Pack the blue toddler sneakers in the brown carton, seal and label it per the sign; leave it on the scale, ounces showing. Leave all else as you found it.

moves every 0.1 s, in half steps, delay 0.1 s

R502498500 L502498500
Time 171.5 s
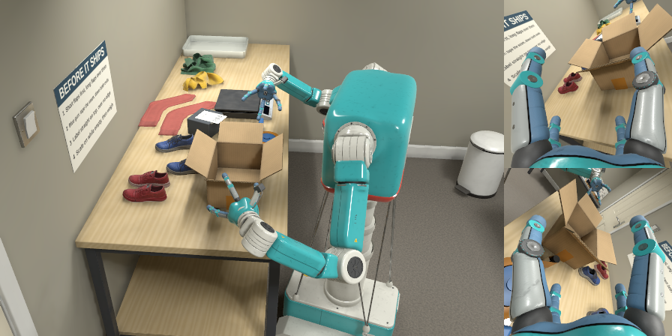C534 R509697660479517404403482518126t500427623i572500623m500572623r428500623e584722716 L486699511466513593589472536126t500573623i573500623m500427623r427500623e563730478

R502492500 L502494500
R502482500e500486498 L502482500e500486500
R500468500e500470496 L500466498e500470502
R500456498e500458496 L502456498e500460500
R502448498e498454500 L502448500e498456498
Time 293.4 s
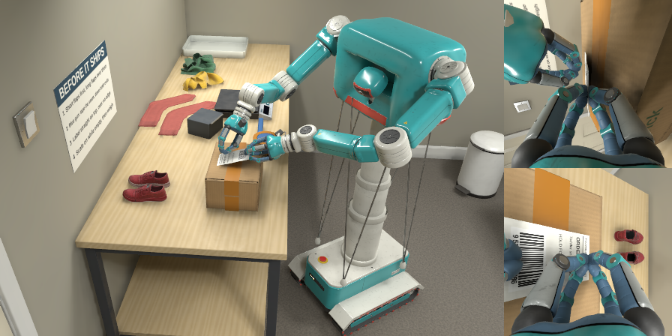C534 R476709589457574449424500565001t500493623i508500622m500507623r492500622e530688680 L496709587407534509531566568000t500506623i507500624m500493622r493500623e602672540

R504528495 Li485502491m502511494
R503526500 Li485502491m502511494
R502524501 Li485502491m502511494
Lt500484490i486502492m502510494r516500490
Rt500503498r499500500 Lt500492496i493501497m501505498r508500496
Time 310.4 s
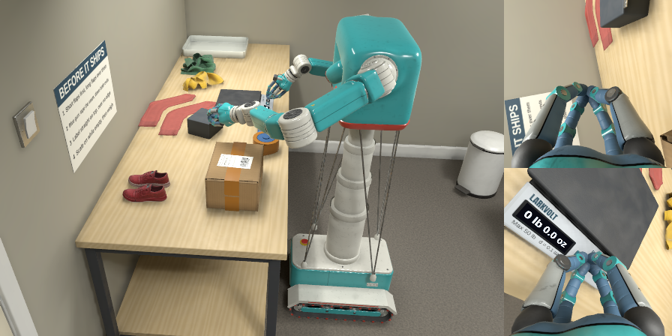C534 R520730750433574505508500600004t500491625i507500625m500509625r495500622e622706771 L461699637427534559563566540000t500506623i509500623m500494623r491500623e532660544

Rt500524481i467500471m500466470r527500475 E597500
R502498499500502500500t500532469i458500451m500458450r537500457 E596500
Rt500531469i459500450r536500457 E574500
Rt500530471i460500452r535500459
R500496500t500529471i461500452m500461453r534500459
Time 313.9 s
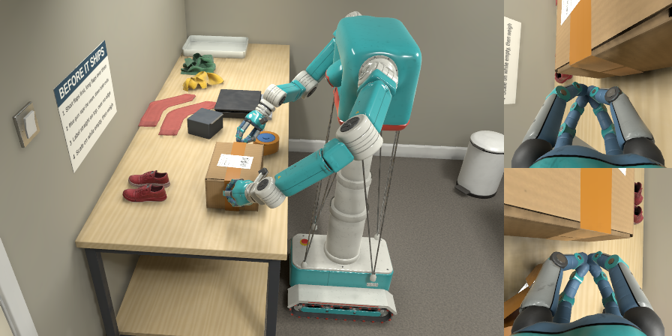C534 R489722629441567455429482568005t500491622i506500622m500509623r494500621e556701715 L482723547441550564581531550000t500506623i509500623m500494623r491500623e569649513

Li495500498
hold
hold
hold
hold
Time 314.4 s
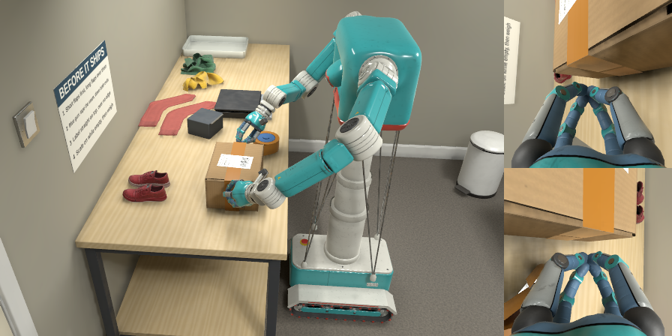C534 R489722629441567455429482568004t500491623i506500622m500509623r494500621e556701715 L482723547441550564581531550000t500506623i509500623m500494623r491500623e569650513

R500496502i496500498m500495498
hold
hold
R502498500
hold
Rr502500500e490494507
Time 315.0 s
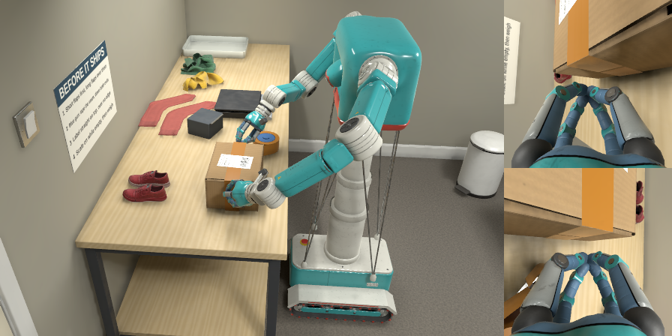C534 R489722629441567455429482568004t500491623i506500622m500509623r494500621e556701715 L482723547441550564581531550000t500506623i509500623m500494623r491500623e569650513

Ri495500498e477484516
R500498498e475480516 L500498502
R501510486e493492492 L505512514
R502524472t500504498m500494498 L508526528500498500500
R502522468 L508522530
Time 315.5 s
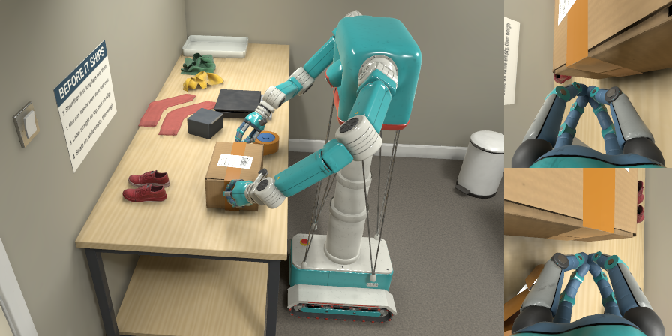C534 R489723628441567455429482568004t500491623i506500623m500509623r494500622e552698717 L482724549441550564581531550000t500506623i509500623m500494623r491500623e569651513

R500510472 L506510528
R500502476 L504502526
R501498478 L504496524
R501478480t500509496i490500494m500487493r508500495 L506480524t500497498
R501454484t500521486i473500478m500470476r526500480 L504458526
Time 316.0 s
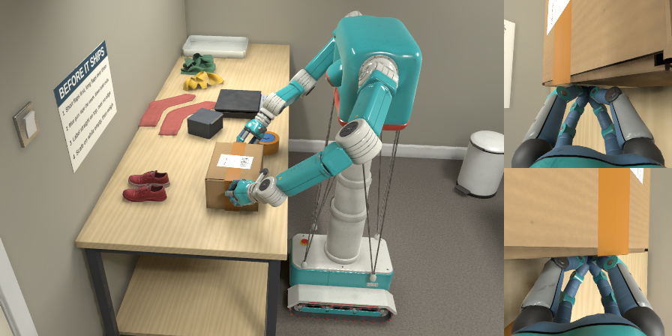C534 R489727622441567456429482568004t500492623i505500622m500509624r494500622e553698710 L483727554440551562580531552000t500506623i507500623m500494623r491500623e569653514

R502434496t500531473i462500458m500459456r537500461 L502440536t500492495i491500494m500513493r511500493
R503428508t500532471i461500454m500458452r538500457 L505434548t500479485i473500478m500530476r529500477
R503428514t500532471e479482513 L504434554t500469473i462500458m500541456r539500458
R503428518 L504434556t500467470i461500454m500542451r540500455
R501430522i461500455r538500458 L504436560r539500456
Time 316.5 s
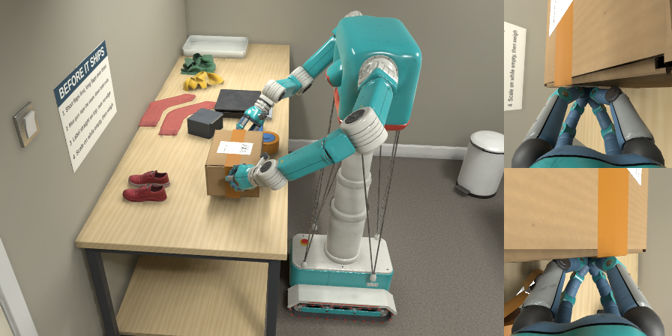C534 R489713626441567455428482568000t500494622i503500621m500506622r496500621e550695714 L483713558440550562579531552000t500505622i504500622m500495623r494500622e571642512

R502432526 L504438564i461500455
R502442536m500458453 L505448576
R503456552t500532471i460500454 L504460590
R503472570e498502558 L503476608t500467470i461500454r539500456
R502486586m500458452e507504572 L504488622i460500454m500542451
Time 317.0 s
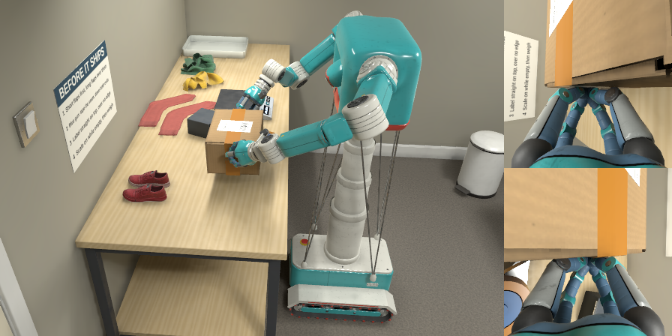C534 R488699640441567455428482568000t500494622i503500622m500506623r496500621e547694724 L482700572439550562579531553000t500505622i504500622m500495623r495500621e570634513

R500492592i461500453r539500457e515508577 L506494630t500469472i462500457m500541454r538500459
R500492594e521506577 L506496630t500473478i467500467m500536465r533500469
R502494594e525502577 L506496630t500467470i461500454m500541451r539500456
R502494592 L506494630m500542451
R502494592 L506496628
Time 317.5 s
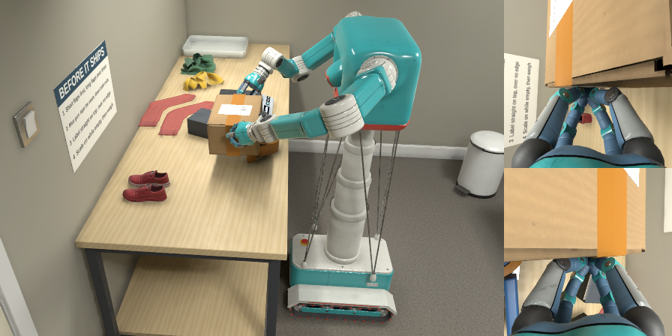C534 R488698668441567455429482568000t500494623i503500622m500506623r496500621e552696748 L481699601439550562579531553000t500505623i504500622m500495623r495500622e555637519

R502492594 L506496628
R500494594 L506494628i460500453e417518576
R500494594 L506492628m500543451r540500456e421514579
R502494594 L506492628498504500500e429526583
R502494592 L506494626t500466469e438540588
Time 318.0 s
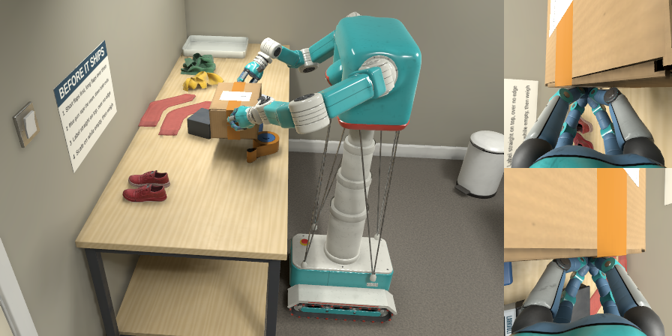C534 R487698698441567455429482568000t500494623i503500622m500506623r496500621e564693769 L480699630439549562579531553000t500505623i504500622m500495623r495500622e536643535

R500494592 L508494626500504500500m500543450r540500455e442536596
R500494594 L508494626e447524602
R502494594 L506492628e453518605
R502494594 L506492626e459514613
R500494592 L506492626
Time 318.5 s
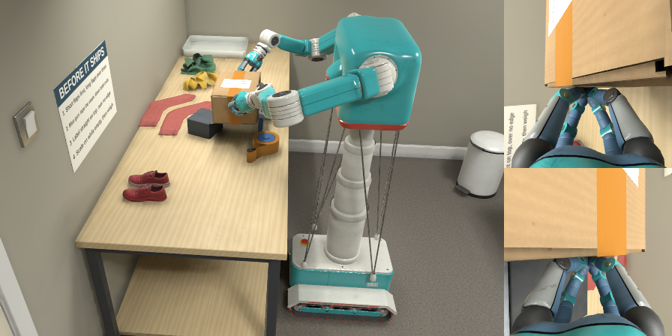C534 R486698727441567456429482568000t500494623i503500622m500506623r496500621e578686785 L480699660440550562580531552000t500505623i504500622m500495624r495500622e523651558

R500494592 L506492626
R500494592 L508492626e484504619
R500494592 L508492626e492500621
R500492592 L508492626e502502620
R500494590500498500500 L508494624e510500624
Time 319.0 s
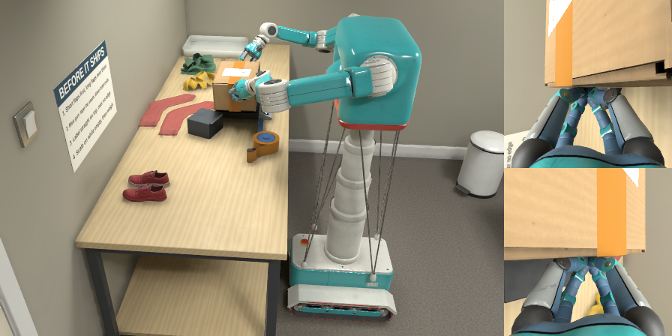C534 R486698757440567456429482568000t500494622i503500622m500506623r496500621e587679793 L479699690440550562579531552000t500505623i504500622m500495624r495500622e518654586

R500498586 L508496618
R499504576 L509502610
R501522546 L509520580
R501538514 L511538547e524522555
R499530492 L512528525e516516531
